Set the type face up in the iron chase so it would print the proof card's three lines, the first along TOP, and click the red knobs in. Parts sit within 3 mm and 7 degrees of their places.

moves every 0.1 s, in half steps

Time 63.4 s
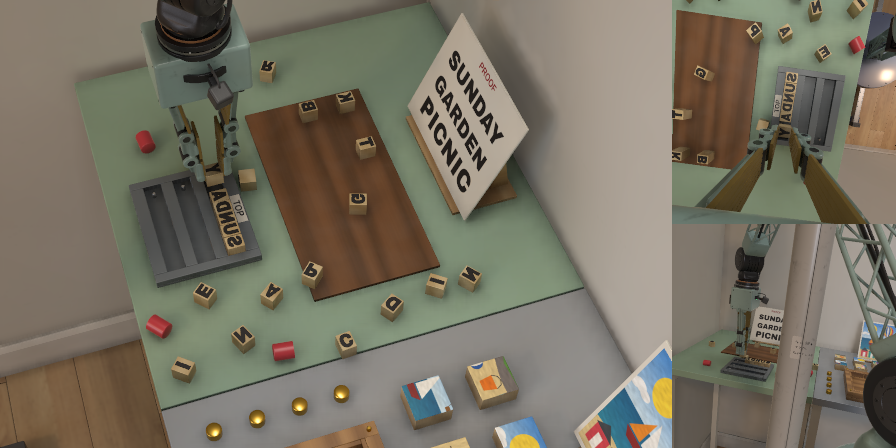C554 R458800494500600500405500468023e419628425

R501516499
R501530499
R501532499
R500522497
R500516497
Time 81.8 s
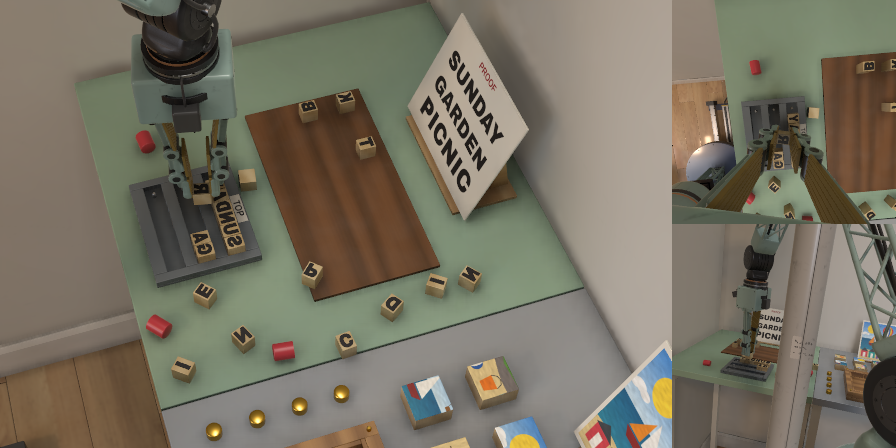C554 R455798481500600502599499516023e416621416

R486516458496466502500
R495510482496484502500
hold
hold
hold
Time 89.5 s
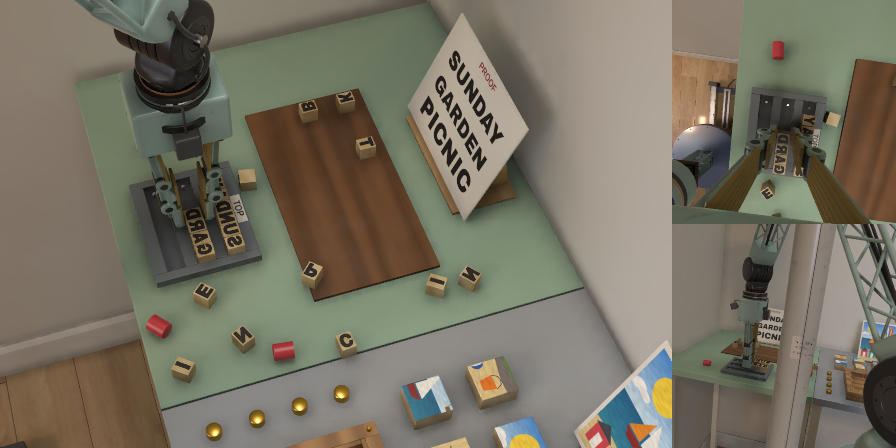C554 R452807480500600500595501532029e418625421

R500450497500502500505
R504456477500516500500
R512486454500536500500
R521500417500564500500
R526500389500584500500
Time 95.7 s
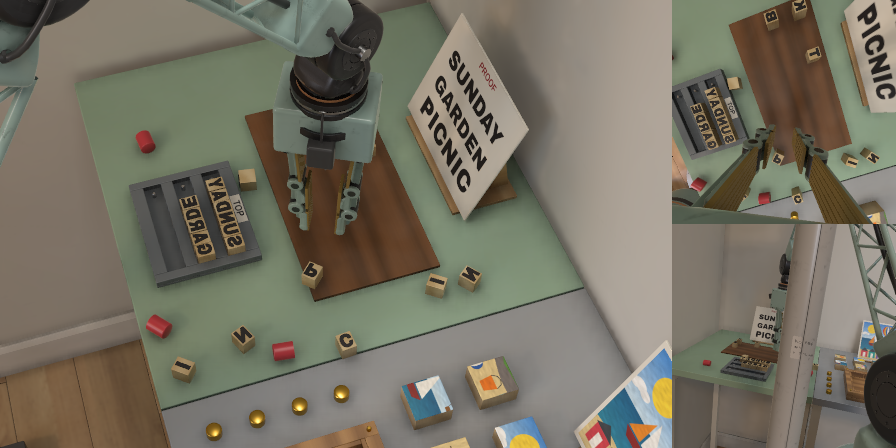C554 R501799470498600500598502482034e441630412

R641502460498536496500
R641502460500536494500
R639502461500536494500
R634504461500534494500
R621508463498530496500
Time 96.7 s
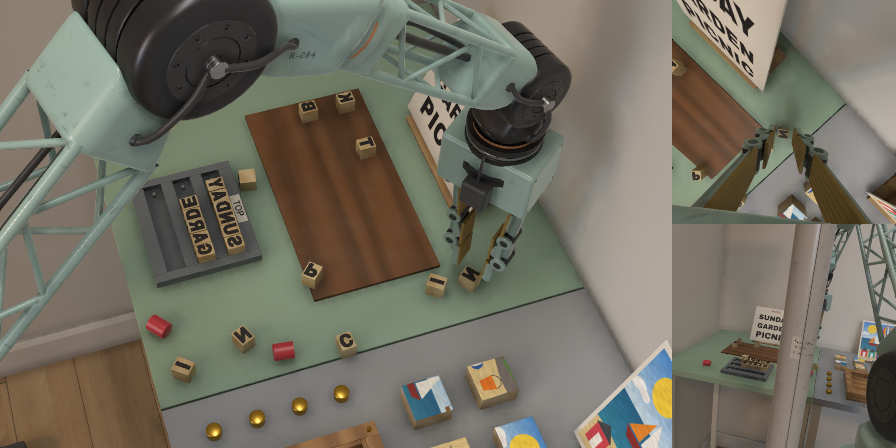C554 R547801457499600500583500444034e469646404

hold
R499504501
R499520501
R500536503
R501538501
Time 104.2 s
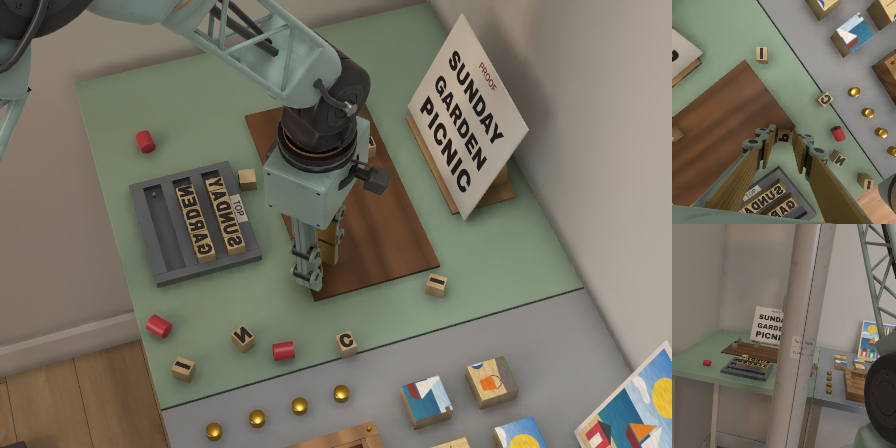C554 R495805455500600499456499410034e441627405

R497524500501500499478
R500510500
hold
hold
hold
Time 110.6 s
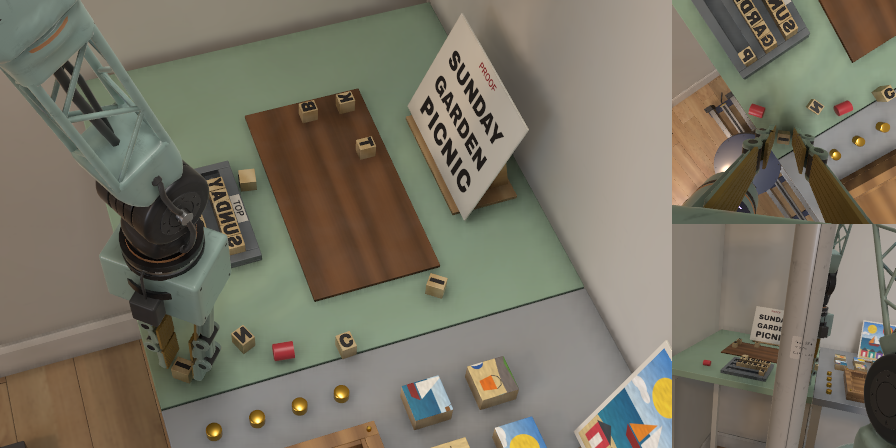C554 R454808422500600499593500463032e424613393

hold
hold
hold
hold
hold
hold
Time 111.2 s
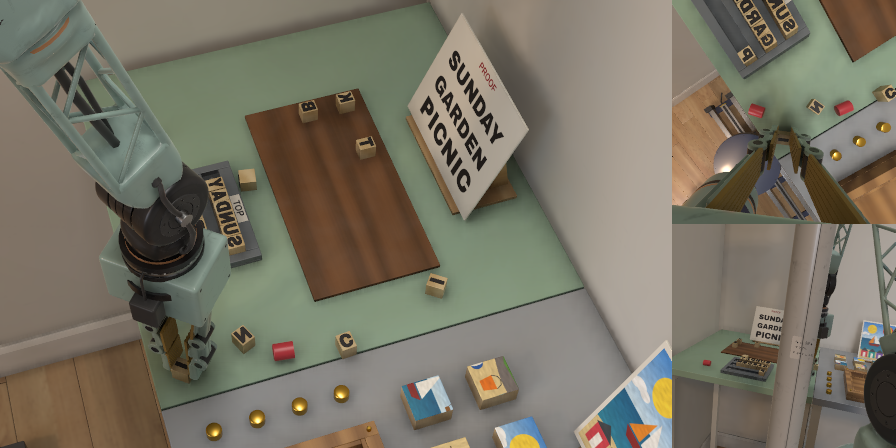C554 R454808422500600500593500463023e424613393

R500472500
R500448503500498500500
R495440514500492500500
R495458536500484500500
R486474570499468501500
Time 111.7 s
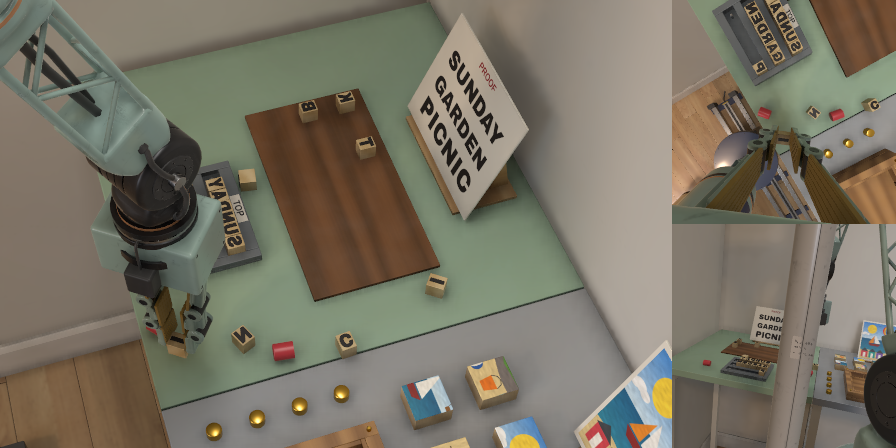C554 R453797427500600500596500471023e416608387

R480488603499452501500
R476498623501446501500
R480502600503456503500
R489502552506478503500
hold
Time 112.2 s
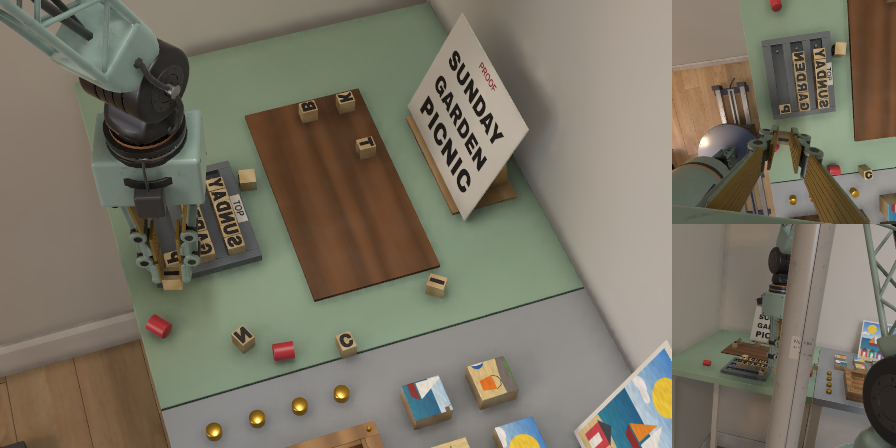C554 R448797449500600498600500505023e412612400

R500498497507500501500
hold
R500500503
R504502520497496500500
R505502542500488500500
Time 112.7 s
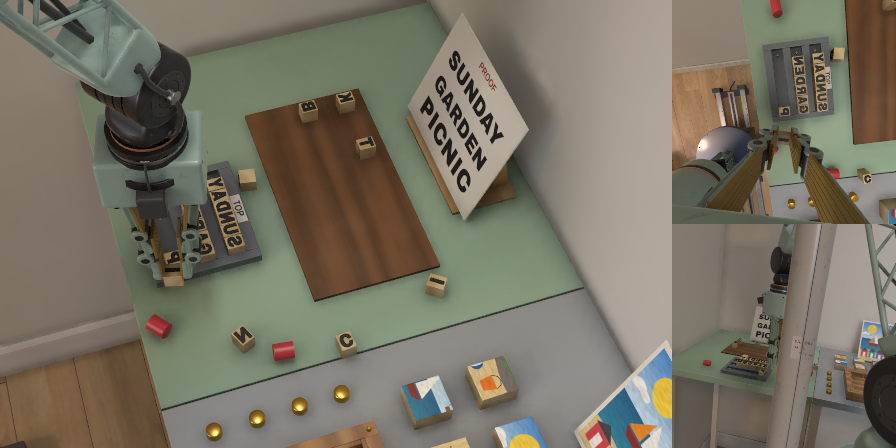C554 R449796451500600500600500507023e412612399

R498504574500474500500
R488506594503464500500
R479516575503468500500
R477520538503478500500
R484514509506488500500
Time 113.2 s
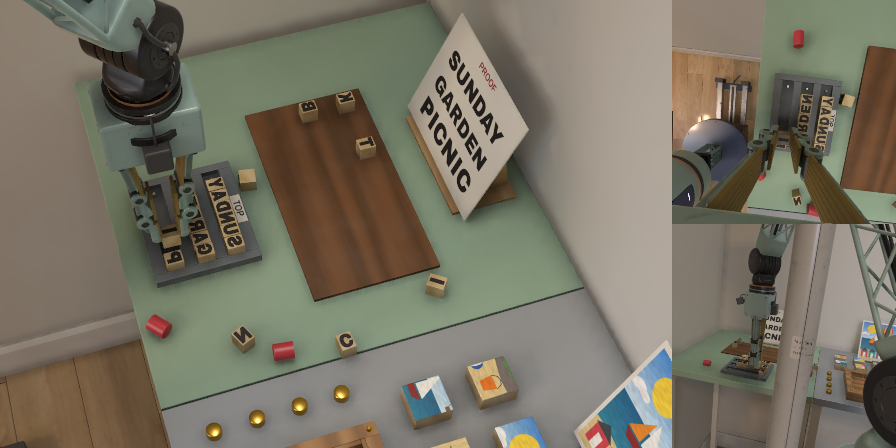C554 R445800468501600499595500531023e412617411

R494504500504496501500
hold
hold
R501516499
R501530499
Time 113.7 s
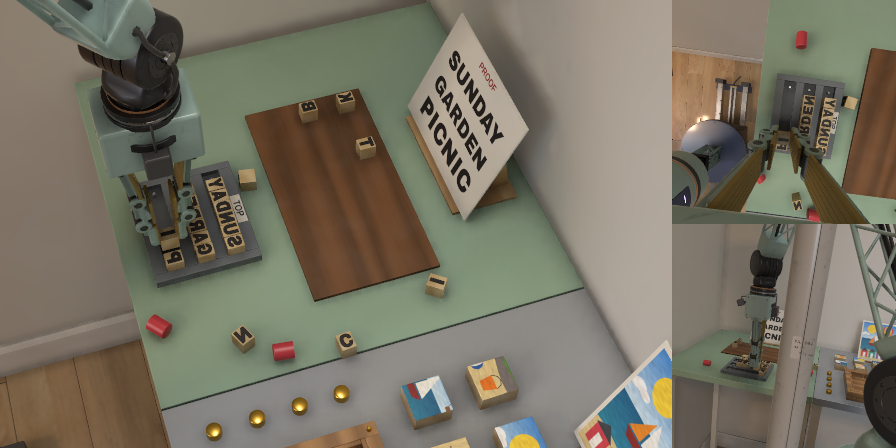C554 R445802467500600500595500532023e412618411

R501532499
R500522497
R500516497
R501510499500500500510
R501504499500500500506
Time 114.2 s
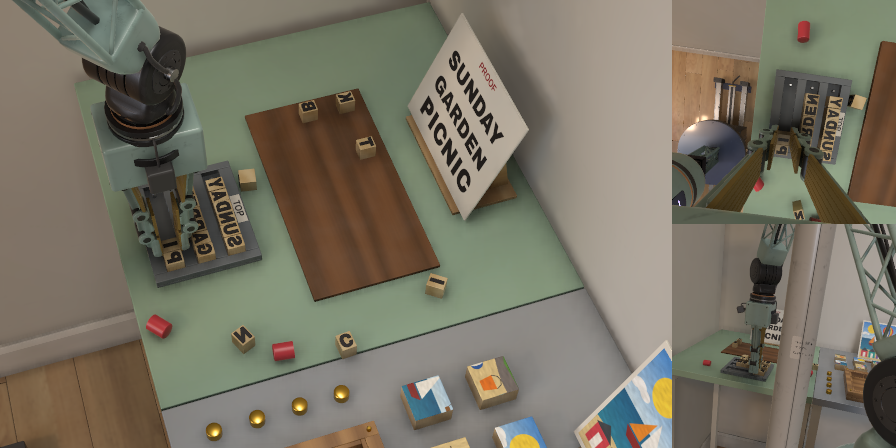C554 R445807467500600500595500532023e415620415

hold
hold
hold
hold
R500474500
R503450497500502500505
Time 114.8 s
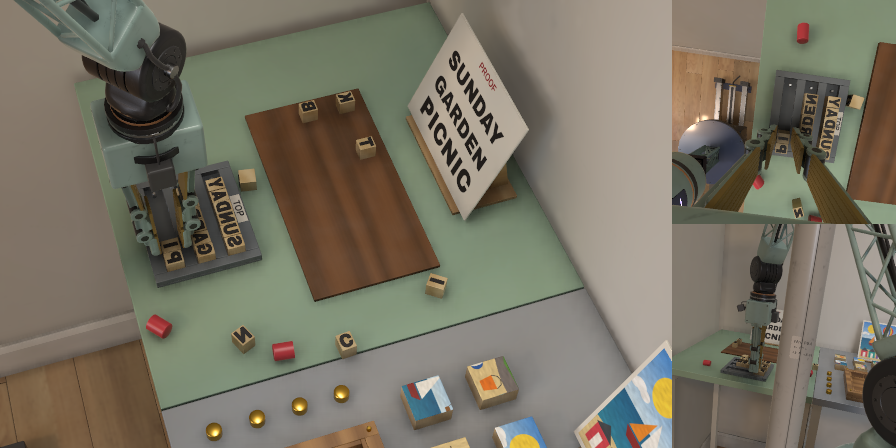C554 R445803467500600500595500532029e414620414

R519456488500514500500
R544484475500530500500
R580500453500556500500
R608500433500578500500
R626502425500588500500
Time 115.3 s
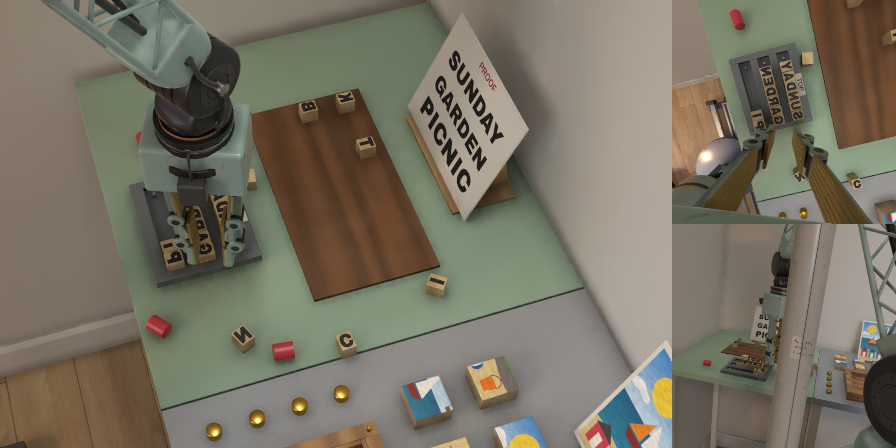C554 R464800456499600501599501486034e421617404

R627500423499590499500
R627500421497590497500
R629502422496590496500
R622504424496586496500
R611506433496576496500
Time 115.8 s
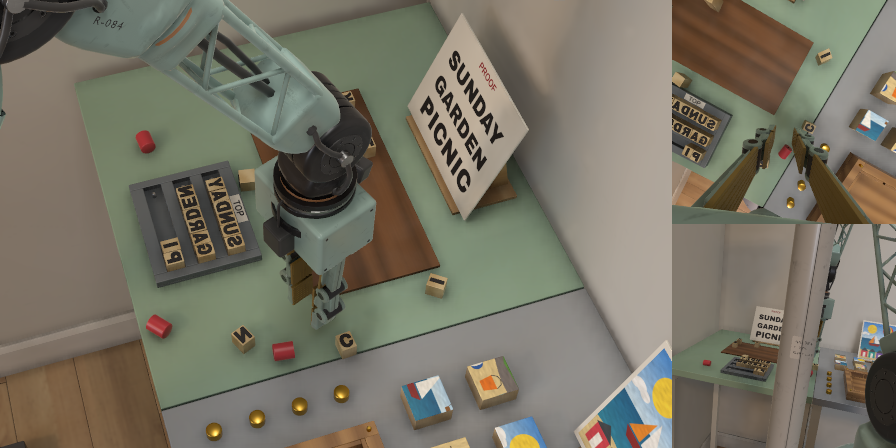C554 R496800436498600502558502419034e440620393

R582510450496556496500
R552512469496534496500
R523508486497516495500
hold
hold
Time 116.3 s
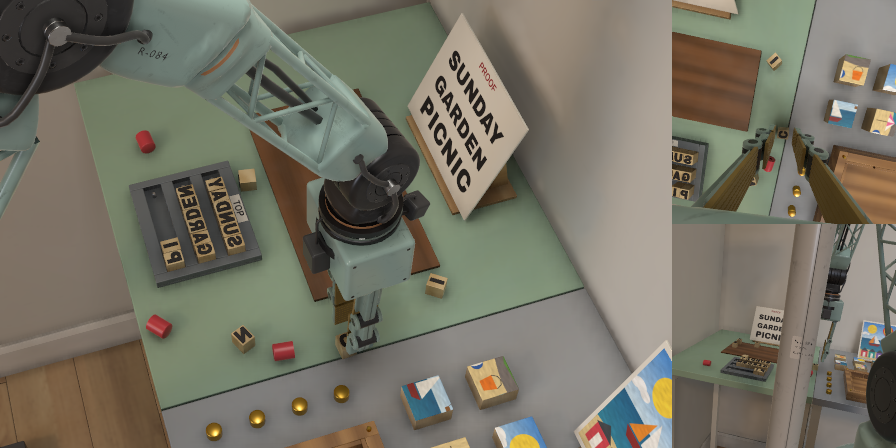C554 R506801430499600501538501408034e447623390

hold
R499520501499498499500
R499536501
R501538501
R500522500500498500478
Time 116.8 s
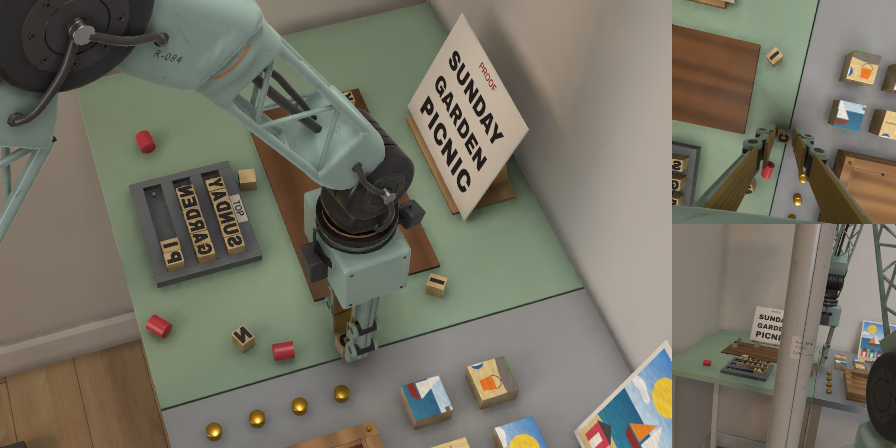C554 R506808430500600500539500408034e450626392

R500510500
R500504500
hold
hold
hold
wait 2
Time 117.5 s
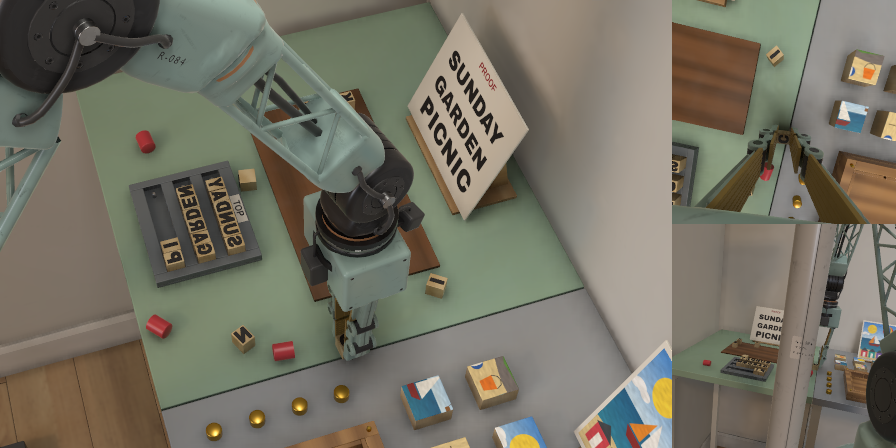C554 R506808430500600500540500408023e451626393

R500472500
R497448503
R484438509500490500500
R466456523500476500500
R434474543499456501500
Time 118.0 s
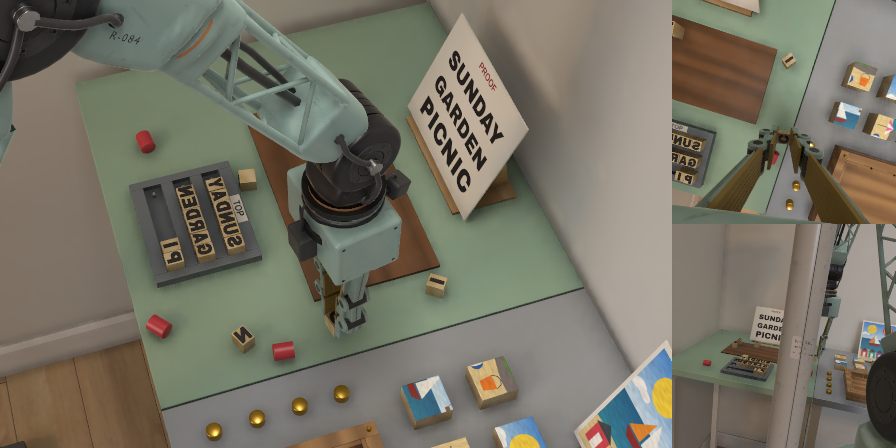C554 R501797434501600500551500414023e443621390

R407490562499440501500
R394498571499432501500
R391500571501428501500
R392502573502426504500
R391500574502426504500
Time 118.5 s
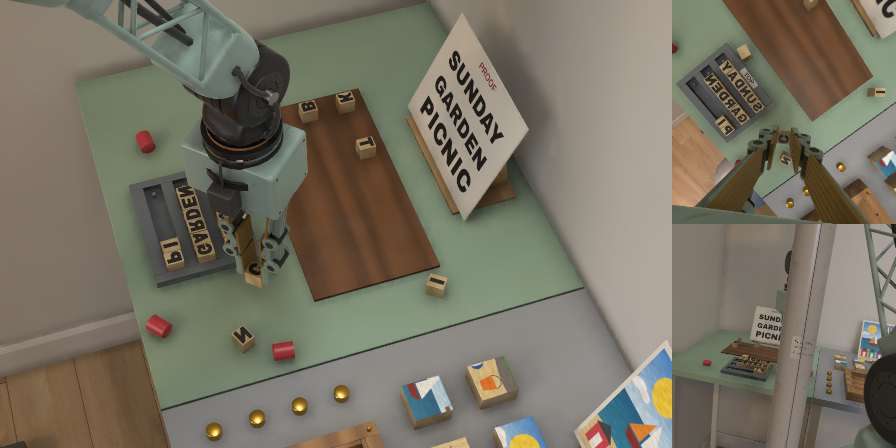C554 R473796452502600499592497461023e426617400

R391500574502428504500
R391502571503428505500
R398508567502430507500
R408512560502436507500
R432516546503454505500
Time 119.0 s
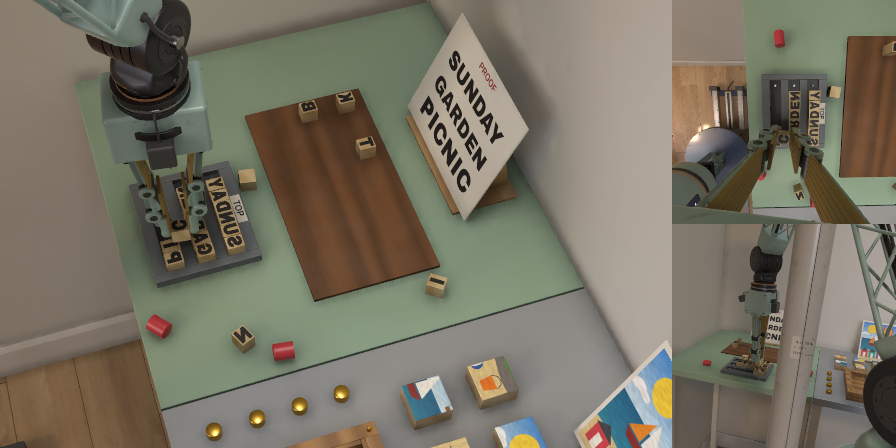C554 R447798470502600499597498522023e412617410

R456518528503472505500
R481512512502486504500
hold
hold
hold
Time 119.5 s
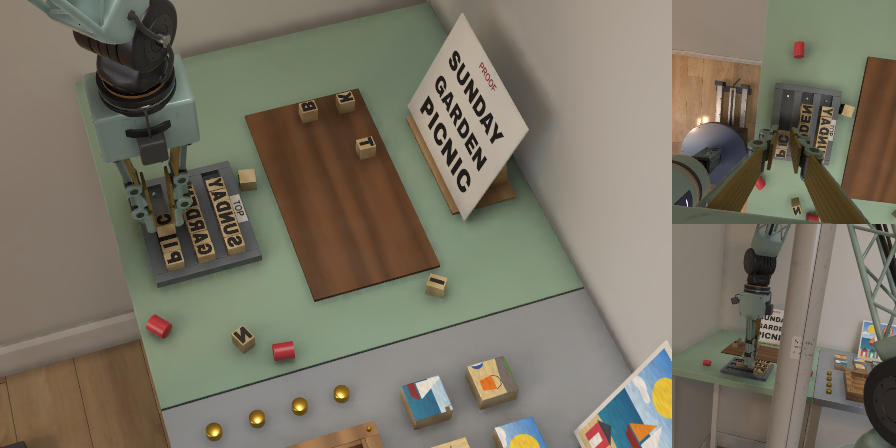C554 R443800472500600500595500531023e411618413

R500516500
R500530497
R500532497
R501522496
R501514499
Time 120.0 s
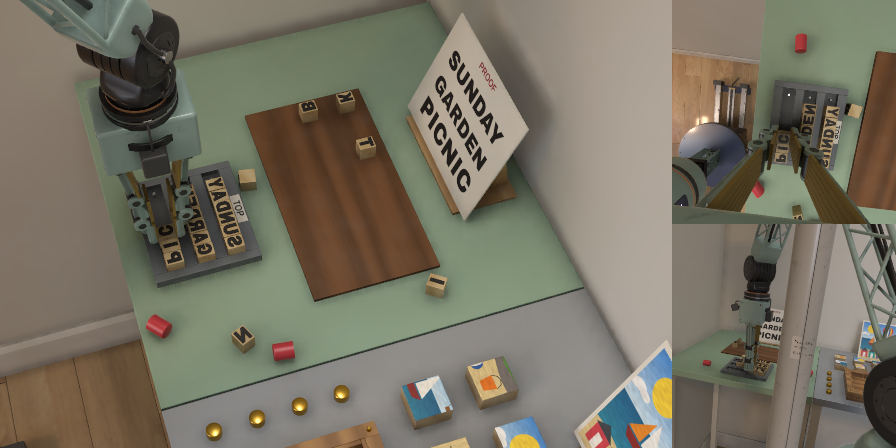C554 R443806471500600500595500531023e413621417

R501512499500500500510
R500506500500500500506
R500502500
hold
hold
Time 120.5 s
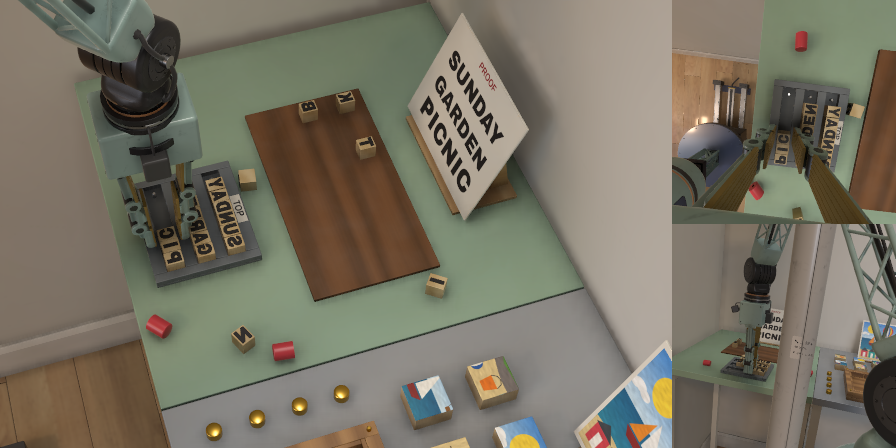C554 R443807471500600500595500531033e414622418

hold
hold
hold
hold
R500474500
R503450497500502500500
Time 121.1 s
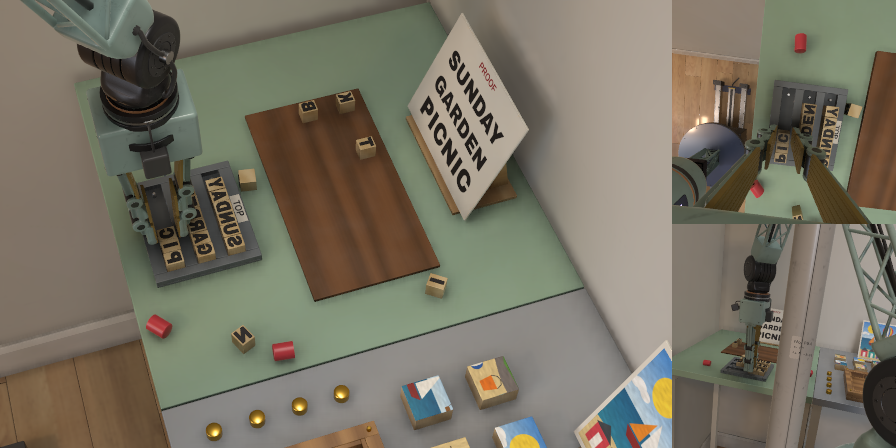C554 R443804471500600500595500531029e413621417

R513454479500516500500
R533482460500536500500
R558500423500564500500
R579500394500588500500
R590498382500598500500
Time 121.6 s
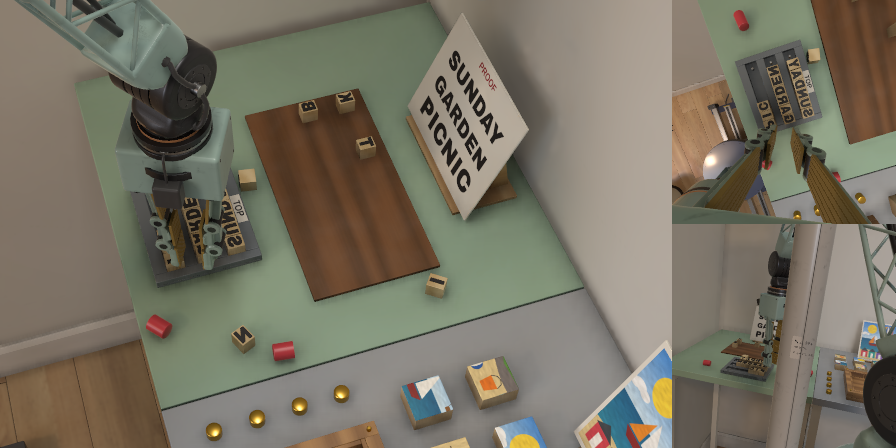C554 R457800453500600501598501479029e417616404

R586500386499596499500
R571504405497580497500
R554508428496562499500
R536510451494542497500
R521508470494526497500
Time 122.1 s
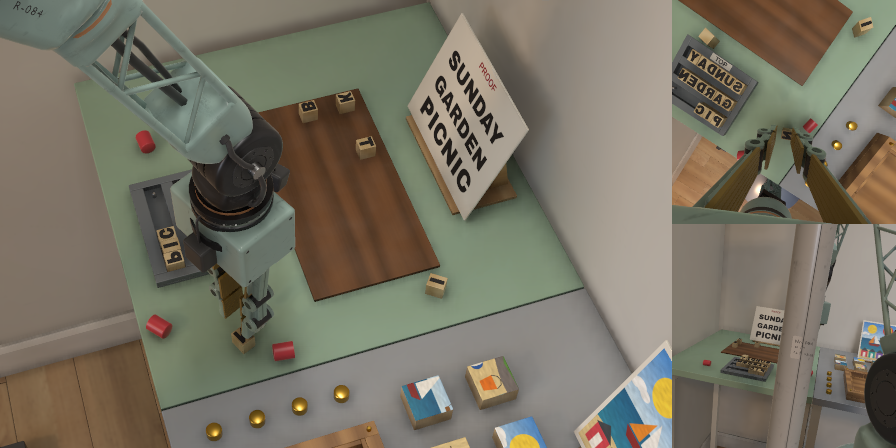C554 R472801434499600502569502428029e428615392

R509504487
R504502496497502497500
hold
hold
R499520501
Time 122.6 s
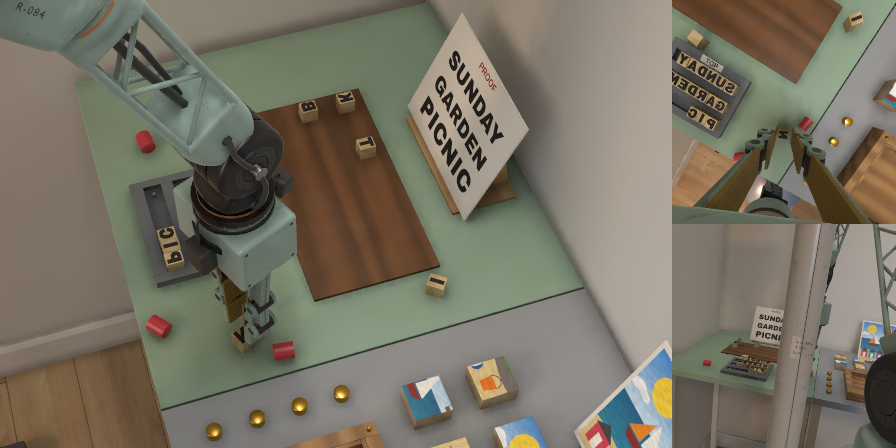C554 R473802433500600500567500426029e429615392

R499538501
R500538500
R499522499500500500483
R500508500
R501504501
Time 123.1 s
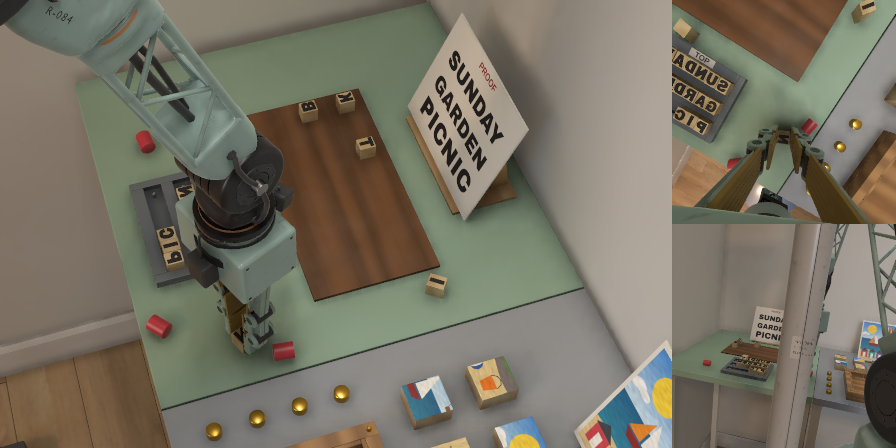C554 R473808433500600500567500426023e433619396

R500500500
hold
hold
hold
hold
R500472500
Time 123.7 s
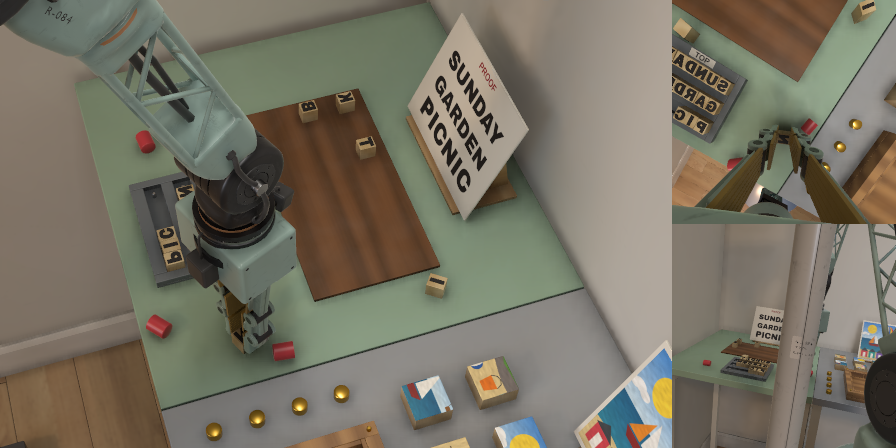C554 R473808433500600500567500426023e433619396

R497448503500498500500
R488438516500488500500
R474454538500472500500
R450472571499446501500
R431490602500424500500
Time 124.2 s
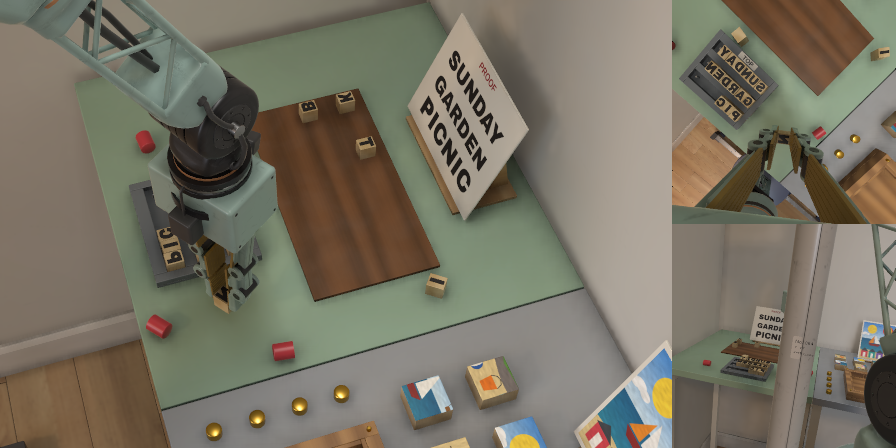C554 R465796443501600500585499448023e422613394

R417502619499412501500
R413502621502410504500
R417506617504412504500
R425512608506422505500
R445518580506444505500
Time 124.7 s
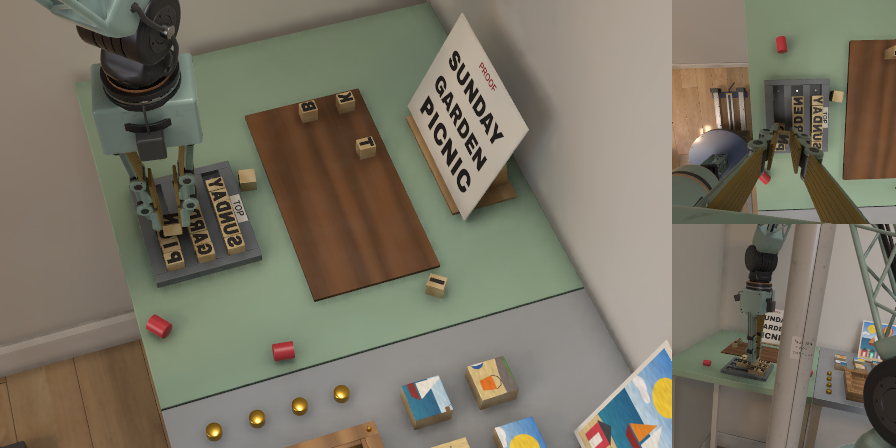C554 R444798473502600498598499521023e411617411

R466520547504464504500
R484512521
R496506507504496504500
hold
hold
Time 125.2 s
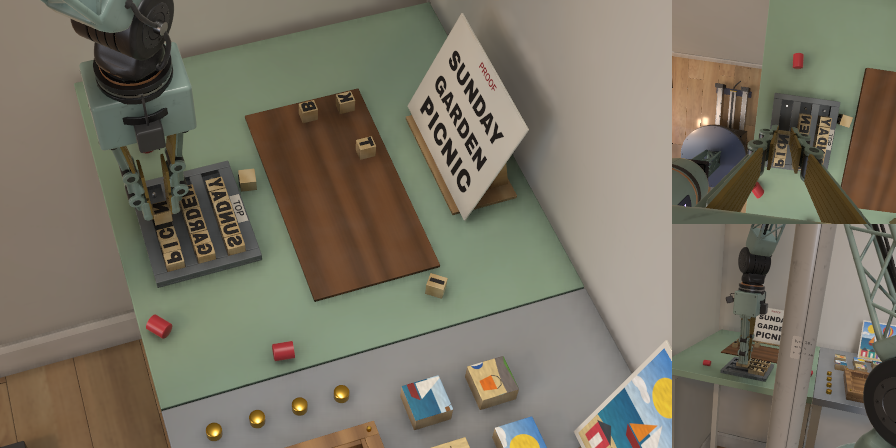C554 R442800477500600500595500532023e410619416

R500516497
R500530497
R501532499
R501522499
R501516499
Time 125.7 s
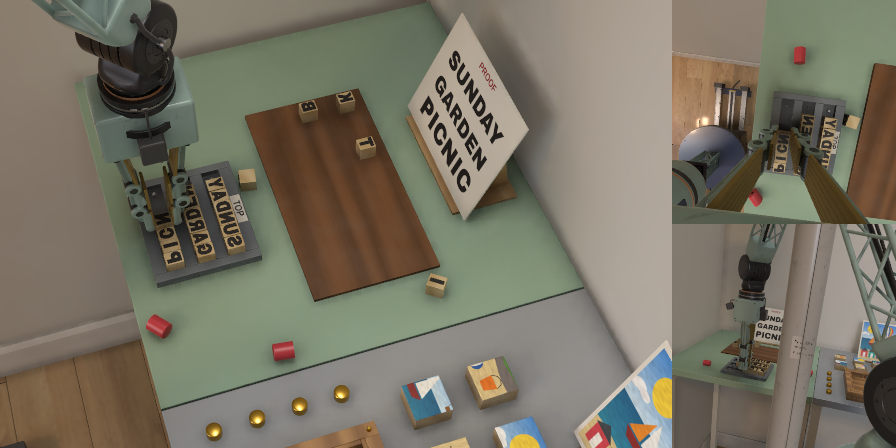C554 R442806477500600500595500532023e412622419

R500512497501500499510
R499504499501500499506
hold
hold
hold
hold
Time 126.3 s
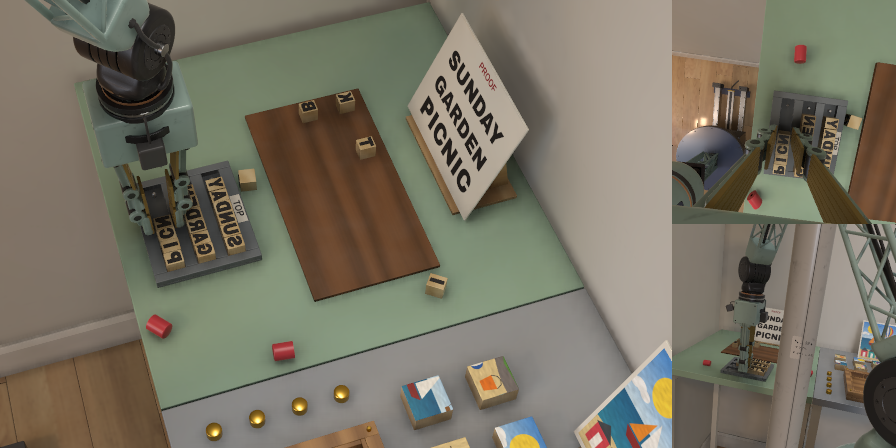C554 R442807476500600501595500532029e412622420

R500474500
R504450498500500500505
R522456493500504500500
R548484489500512500500
R587500481499522501500
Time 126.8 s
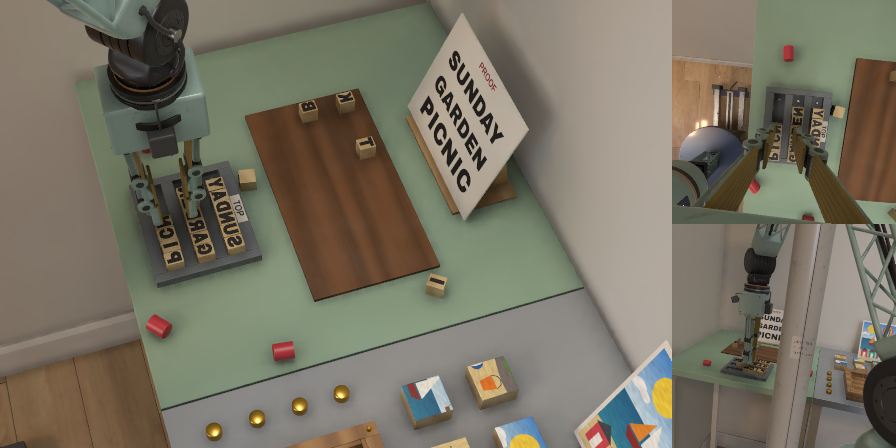C554 R448799475500600501597500526034e412619414

R619500472499528501500
R637502467500530500500
R634500467500530497500
R634500467498530496500
R636502468498528496500
